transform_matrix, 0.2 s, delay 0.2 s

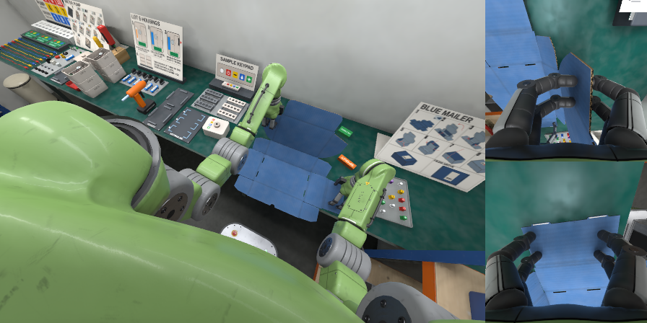R 490 -263 17, 0 0 -100, -100 3 0, 94, tips 18 -54 147, 18 56 146, -18 55 146, -18 -51 147. L 605 146 166, 6 -10 -99, 100 -3 7, 0, tips 18 22 131, 18 7 124, -18 7 124, -18 22 130. Base. Camera 88 30 763, 42 22 -88, 46 -89 0
right matrix: -0.032 -0.999 0.004 0.490 -0.999 0.032 0.003 -0.263 -0.003 -0.003 -1.000 0.017; gripper: 0.094; thumb: 0.018 -0.054 0.147; index: 0.018 0.056 0.146; middle: -0.018 0.055 0.146; ring: -0.018 -0.051 0.147
left matrix: 0.033 0.997 0.063 0.605 0.994 -0.027 -0.103 0.146 -0.101 0.066 -0.993 0.166; gripper: 0.000; thumb: 0.018 0.022 0.131; index: 0.018 0.007 0.124; middle: -0.018 0.007 0.124; ring: -0.018 0.022 0.130
base: 0.000 0.000 0.000

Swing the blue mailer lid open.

right matrix: -0.040 -0.999 0.001 0.491 -0.999 0.040 0.006 -0.262 -0.006 0.000 -1.000 0.011; gripper: 0.079; thumb: 0.018 -0.055 0.147; index: 0.018 0.047 0.147; middle: -0.018 0.054 0.146; ring: -0.018 -0.061 0.147
left matrix: 0.039 0.997 0.070 0.608 0.995 -0.032 -0.099 0.146 -0.096 0.074 -0.993 0.165; thumb: 0.018 0.007 0.124; index: 0.018 0.026 0.101; middle: -0.018 0.027 0.102; ring: -0.018 -0.004 0.117
